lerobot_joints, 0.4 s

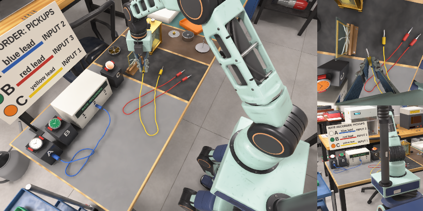R joints 12 42 -12 85 9 54 40, 563 -194 88, 0 -1 -100, -91 -42 0, 12. Torso joints 372. Base. Camera 171 332 745, 29 -47 -83, -87 -48 -3
{"j1.pos": 11.9, "j2.pos": 41.5, "j3.pos": -11.6, "j4.pos": 84.9, "j5.pos": 8.6, "j6.pos": 54.1, "j7.pos": 39.6, "grip.pos": 9, "t1.pos": 371.6, "forward.pos": 0.0, "left.pos": 0.0, "turn_left.pos": 0.0}

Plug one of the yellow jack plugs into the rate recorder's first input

{"j1.pos": 3.9, "j2.pos": 38.1, "j3.pos": -5.2, "j4.pos": 90.8, "j5.pos": 3.7, "j6.pos": 51.3, "j7.pos": 29.5, "grip.pos": 0, "t1.pos": 371.6, "forward.pos": 0.0, "left.pos": 0.0, "turn_left.pos": 0.0}
